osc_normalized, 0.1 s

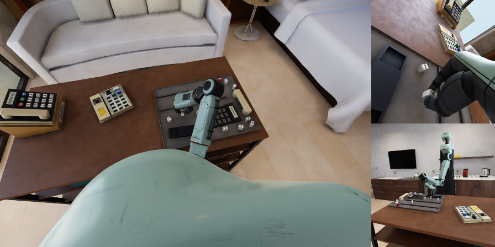R 548 -174 849, 18 -4 -98, 45 89 5, 2, tips 19 41 148, 21 70 150, 8 53 80, -13 49 71. Base. Head -20 60. Camera 92 -23 1567, 46 -17 -87, -35 -94 0

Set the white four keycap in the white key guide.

[0.040, 0.053, 0.095, -0.006, 0.022, -0.056, 1.00, 0.000, 0.000, 0.000, 0.000, 0.000, 0.000, 0.000, 0.000, 0.000, 0.000, 0.003, -0.010, 0.000, 0.000, 0.000, 0.000, 0.000]
